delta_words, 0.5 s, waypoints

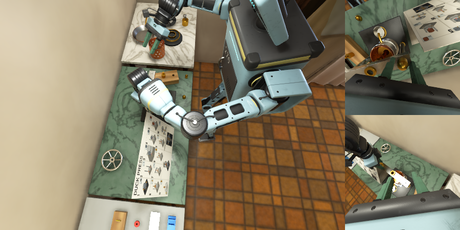R -121 598 602, -50 74 -45, -65 1 76, 50. L -148 766 394, 0 100 0, -60 0 -80, 40. Base. Camera 1801, 0 93 37, 100 0 0

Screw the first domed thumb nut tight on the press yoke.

R right 0 L near 1 ccw 49 B500500500
